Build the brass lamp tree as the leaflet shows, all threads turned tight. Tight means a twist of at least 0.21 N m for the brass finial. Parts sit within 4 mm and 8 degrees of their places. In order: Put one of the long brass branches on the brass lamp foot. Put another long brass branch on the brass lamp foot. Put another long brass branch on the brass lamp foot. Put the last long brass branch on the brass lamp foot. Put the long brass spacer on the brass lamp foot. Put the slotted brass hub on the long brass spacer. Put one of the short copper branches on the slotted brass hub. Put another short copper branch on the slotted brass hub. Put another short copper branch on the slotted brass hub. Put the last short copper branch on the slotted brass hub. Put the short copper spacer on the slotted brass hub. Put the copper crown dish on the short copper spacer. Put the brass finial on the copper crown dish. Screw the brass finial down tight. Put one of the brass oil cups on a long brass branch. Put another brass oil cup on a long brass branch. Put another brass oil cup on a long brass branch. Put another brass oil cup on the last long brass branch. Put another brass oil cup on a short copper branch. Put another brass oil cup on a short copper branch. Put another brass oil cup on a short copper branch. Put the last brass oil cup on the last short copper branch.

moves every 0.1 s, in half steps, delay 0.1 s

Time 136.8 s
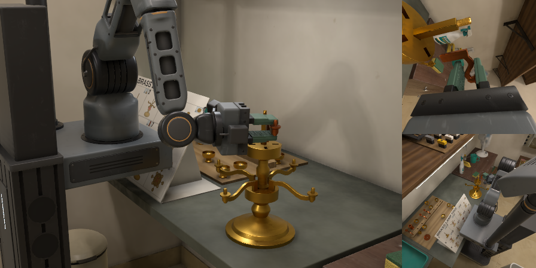C516 R536567492599500516501400497022e469490512

hold
hold
hold
hold
R501508508500504500500
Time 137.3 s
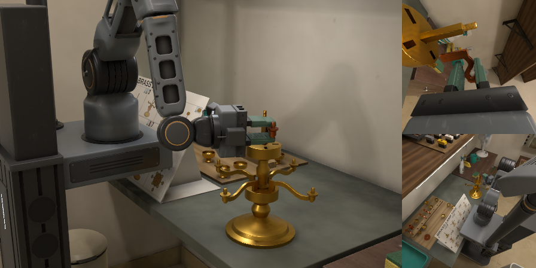C516 R536568492599500516501400497022e470490512

R500516514500506500500
R500514512500506500500
hold
hold
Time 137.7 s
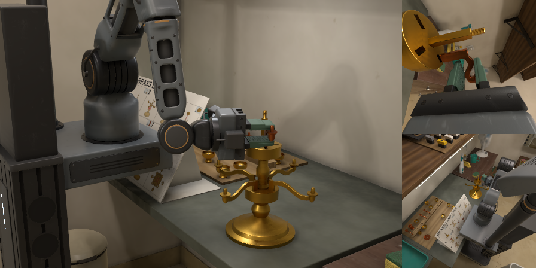C516 R536570494599500512501400497022e471491512

hold
R500500500
R502504500
R502506500
R502508500
hold
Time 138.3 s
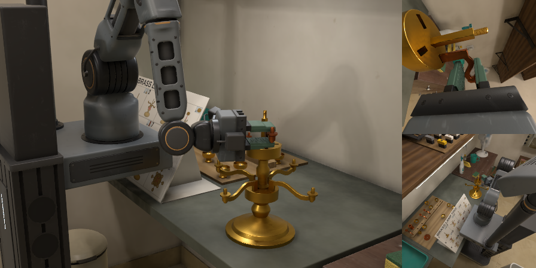C516 R537571494599500512500400497022e472492512

hold
hold
R500504500
R500508500
R500512500
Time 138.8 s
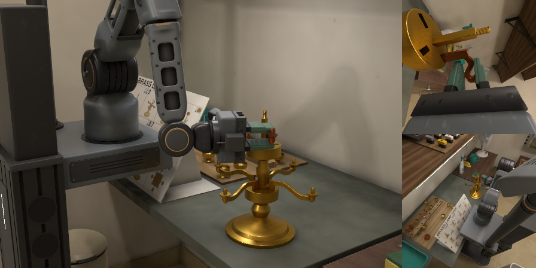C516 R536572494599500512501400497022e472492511

R500512500500500500510
R500508500500502500506
hold
R500500500500500500500
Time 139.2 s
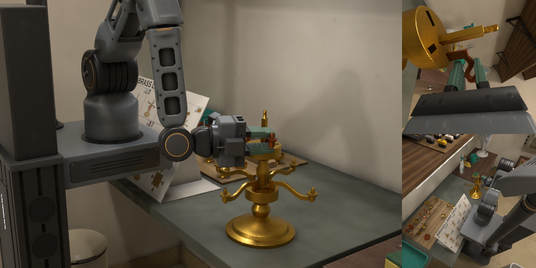C516 R536574494599500512500400497022e473494510

R500500500
hold
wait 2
R500500498
R501502494
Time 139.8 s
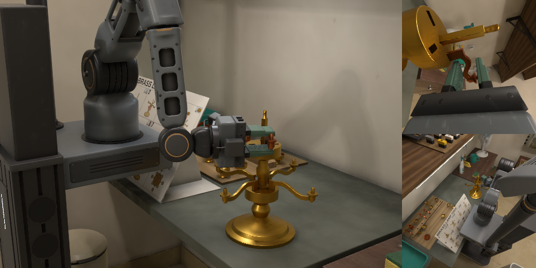C516 R536574494599500512500400497029e473494510

R501506494
R501510496500500500506
R500510498
R500510500
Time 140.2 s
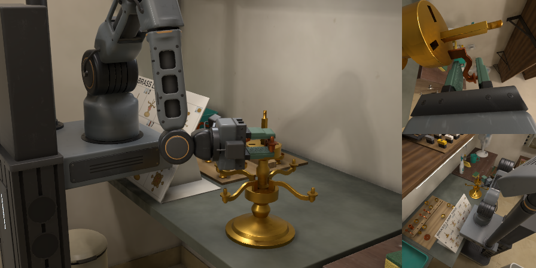C516 R537576493599500512501400497028e473495508

hold
R500504500
hold
hold
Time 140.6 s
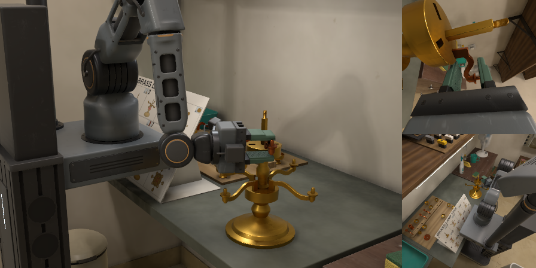C516 R537577493599500512500400497035e474496508

hold
hold
R478500499
R458498498
R443486499
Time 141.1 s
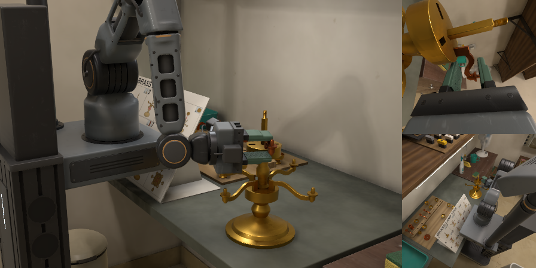C516 R532577493599500512501400497035e471495507

R448474512500498500492
R458460546500494500500
R471450585504484503500
R490458620507462507500
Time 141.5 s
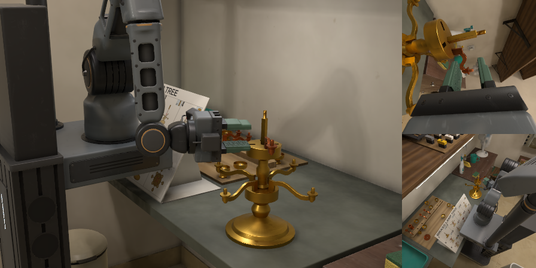C516 R523569502599501517502400496035e464487513

R505474640508440511500
R516492648509424518500
R517504650507420523500
R518514648502416527500
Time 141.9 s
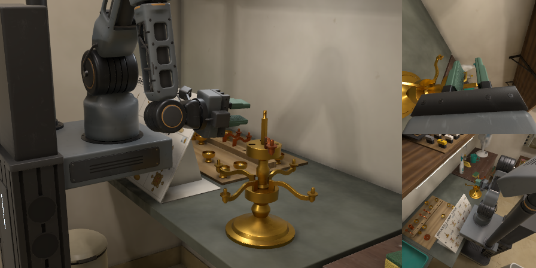C516 R525567531580510560516401495027e468482524

R516522648495414530500
R516532644489414533500
R515536640481416533500
R514542636473418532500
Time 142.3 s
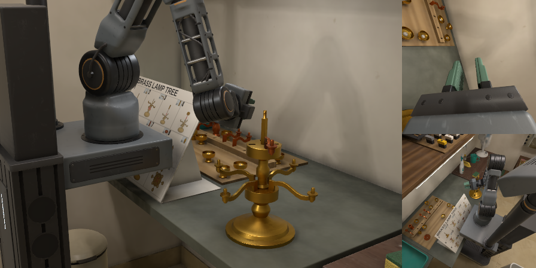C516 R529572561528528592535408517027e481484535

R512544631465420529500
R513550627460424522500
R513552623455428517500
R514554620450434509500
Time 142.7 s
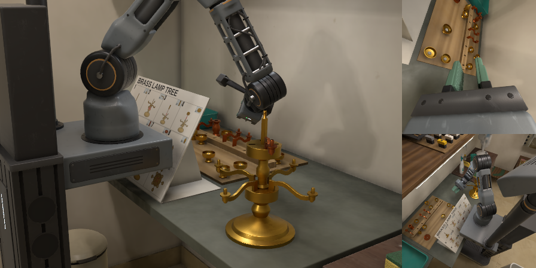C516 R531582587472553580529425559027e493489552

R516556620447438500500
R516558618449444492500
R517560616451446486500
R515560614455452479500
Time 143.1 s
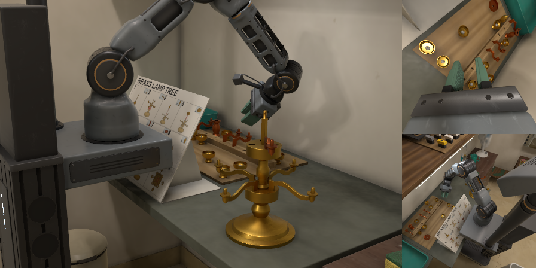C516 R534592609450574544500449586027e499496569

R513560615460456472500
R510560619464460468500
R506560618469464465500
R499558613477468464500
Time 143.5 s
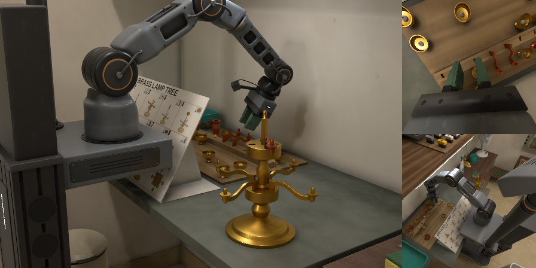C516 R537606636461592502461482590027e500512596

R490552604485474467500
R486540581490480476500
R486526554495488483500
R492512525
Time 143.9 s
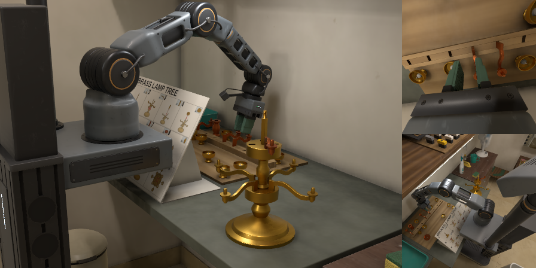C516 R534615653479597488446498584027e494521609

R497504508
R500500500500500500500
hold
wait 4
R500500498
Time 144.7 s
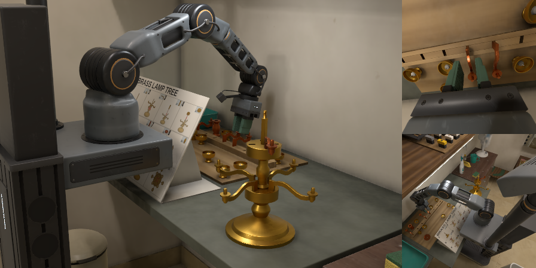C516 R534615654480597488446499584027e494521609

hold
hold
hold
R500510500
R500522500
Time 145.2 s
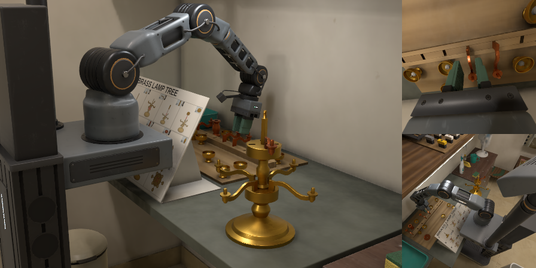C516 R534616654480597488446499584027e494521609

R500532500
R500536500
R500532500
R500524500
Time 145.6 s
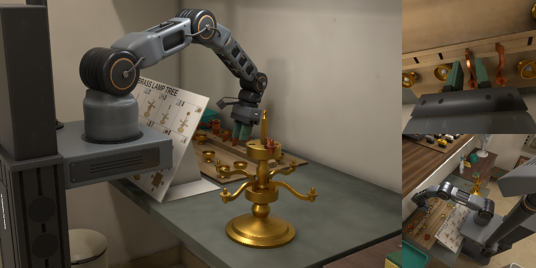C516 R534622654480597488446499584027e495526610

R500512500
R500504500
hold
R500500500500500500474
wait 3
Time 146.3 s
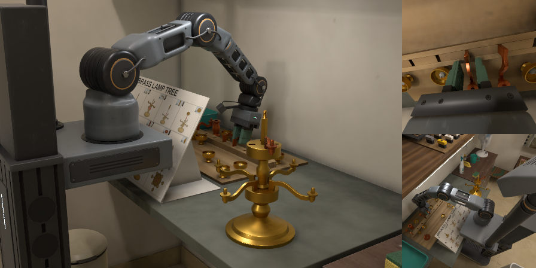C516 R534624654480597488446499584027e495527611

hold
hold
hold
hold
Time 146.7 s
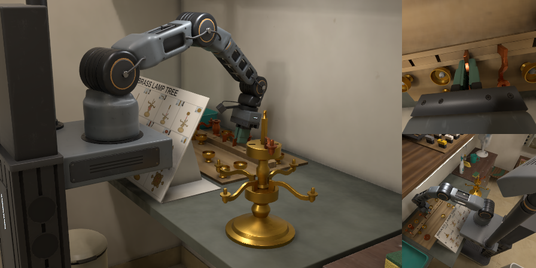C516 R534624654480597488446499584006e495527611

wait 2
R500480498
R498460498
R490440486500502500500
R478434470500504500500
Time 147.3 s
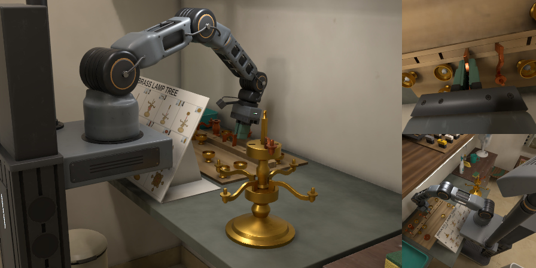C516 R533617653480597488446499584006e494521609

R462432446500506498500
R451434424500508500500
R448438407500510500500
R449440397500512500500
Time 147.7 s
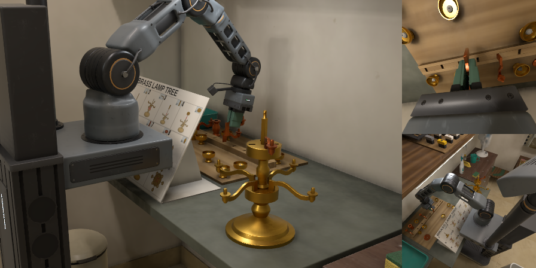C516 R524604639481598490451499587006e487501599

R455444388498512500500
R459444382498512500500
R470448382500512500500
R478448381500514500500
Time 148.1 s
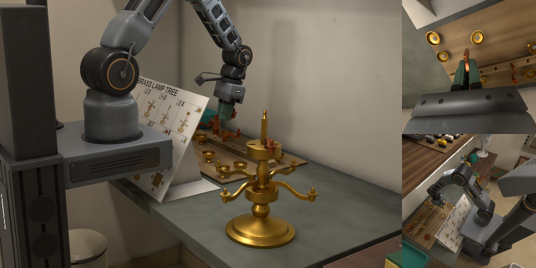C516 R516593615481598493459499591006e478484583

R487450377498514500500
R495452374498514500500
R505454375498514500500
R513456375498514498500
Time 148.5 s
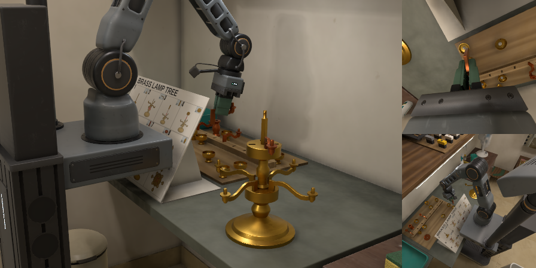C516 R514583590481598495469499595006e468476568

R523458376498514498500
R531460375498514498500
R541462379498514500500
R551466380498514500500
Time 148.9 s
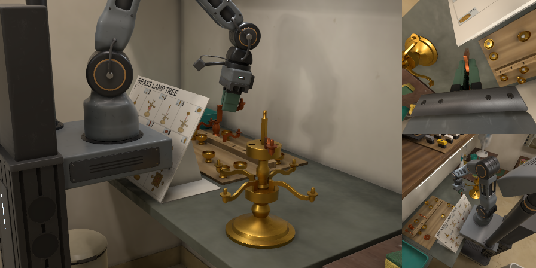C516 R520575564481598497479499598006e464473559

R559470382498512500500
R565472382498512498500
R570476385498512498500
R574482388498512498500
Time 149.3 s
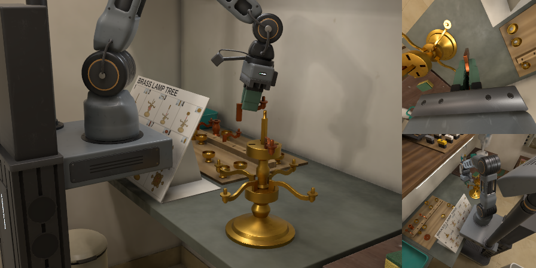C516 R532569541482598498488500599006e470476552

R577492394500510500500
R572500402500510498500
R552510423498508498500
R533514446
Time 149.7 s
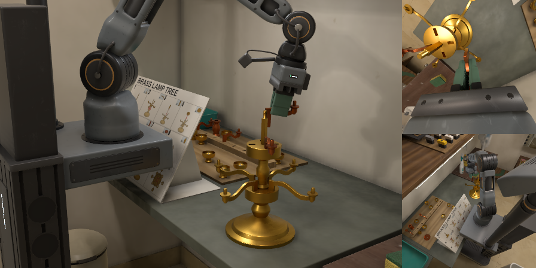C516 R546568521482598499495500600006e482482544

R514510474498502500500
R506504489
hold
R500500500
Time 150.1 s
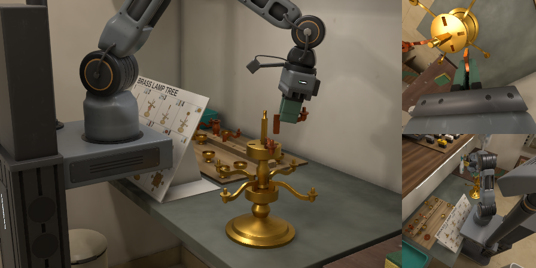C516 R548570518482598499496501600006e485484543

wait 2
R497502481
R494504463
R493510456
R493514465
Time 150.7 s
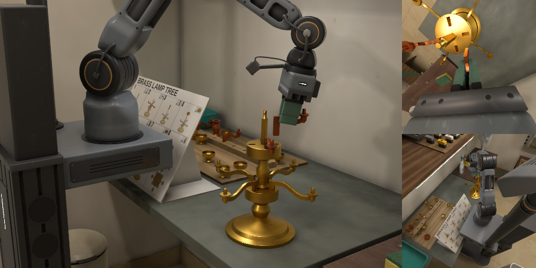C516 R547571513482598499496500600006e485485540

R497518479
R499516492
R500510500
hold
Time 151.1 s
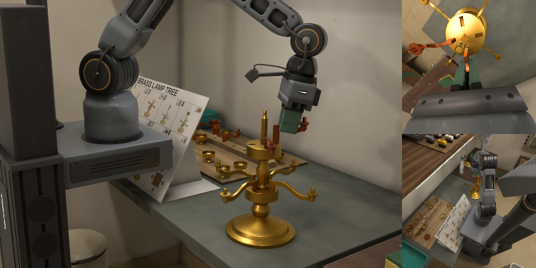C516 R546574509482598499496500600006e486486539

hold
hold
R500512500500502498500
R500524500
R498526500
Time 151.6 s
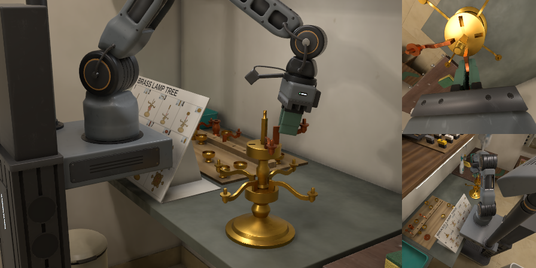C516 R546576509483599499496501600006e487487538

R500518500500500500512
hold
hold
hold
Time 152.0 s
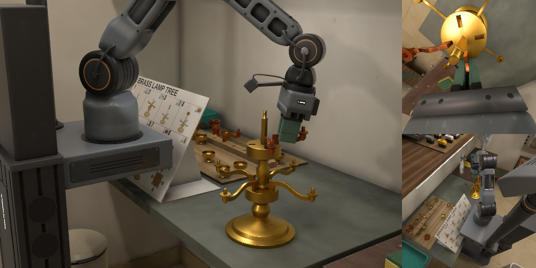C516 R546579509483599499496501600009e488487538

hold
hold
R500500500
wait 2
R500480500
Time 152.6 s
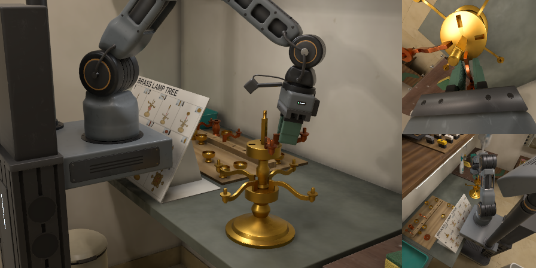C516 R546579509483599499496501600018e488487538

R502462500
R515450506500498500500
R524450518500496500516
R510458540500494500500
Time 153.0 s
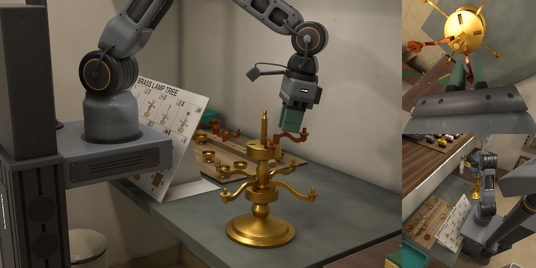C516 R549570511483599499495501600018e486486540

R482466564500494498500
R452478586500492498500
R434490601500490498500
R425502608502490498500
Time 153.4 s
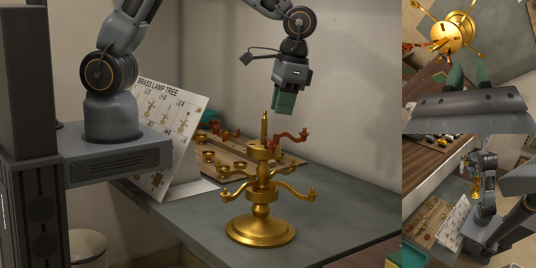C516 R541565527485599497489501599034e476478548

R424510610502490498500
R428516612502490498500
R432520615500488498500
R438524616500488498500
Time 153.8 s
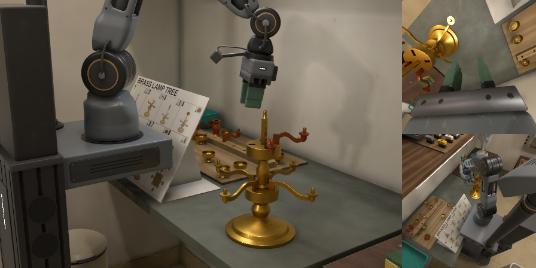C516 R528568547486599497483500598034e465474554

R442526616502488498500
R449530620502488498500
R455532621502488498500
R461534623502488498500
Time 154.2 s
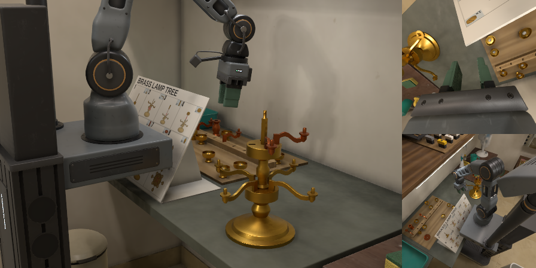C516 R515574575489599496473501596034e457472560

R469536625504488499500
R477538626504488499500
R485540627502488498500
R492544628502488498500
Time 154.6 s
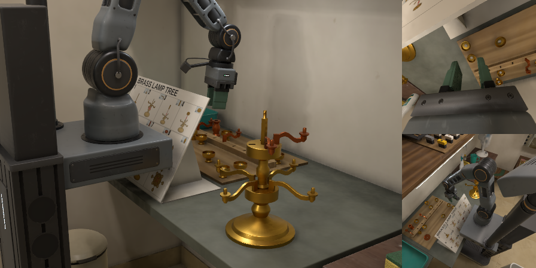C516 R510582601491599496464500593034e463474570

R499546627502488498500
R507546627504488499500
R515548628504488499500
R523550625502490498500
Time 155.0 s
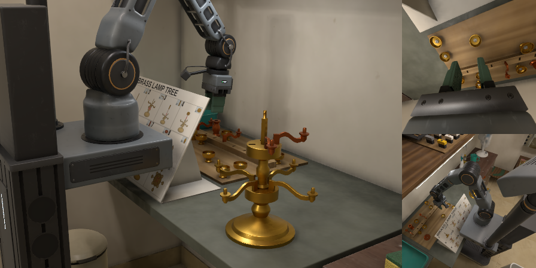C516 R510590624492600496457500590034e470480582

R530554624502490498500
R536556619503490496500
R543558614505490497500
R547562604504490499500
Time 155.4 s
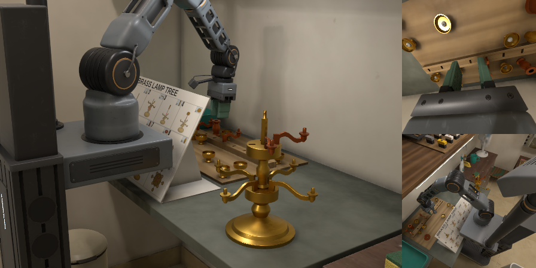C516 R518602651494600496450500587034e480498603

R547564592502492498500
R537558564502494498500
R525548536502496498500
R512528514
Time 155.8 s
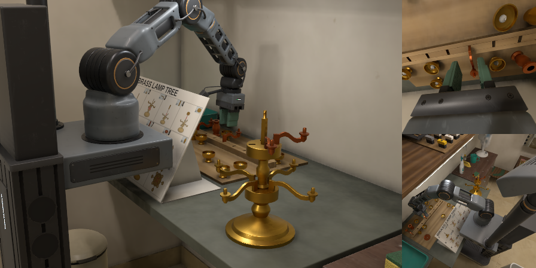C516 R524612665494600497446499584034e485512611

R505512505
hold
hold
R500512500
R500522500
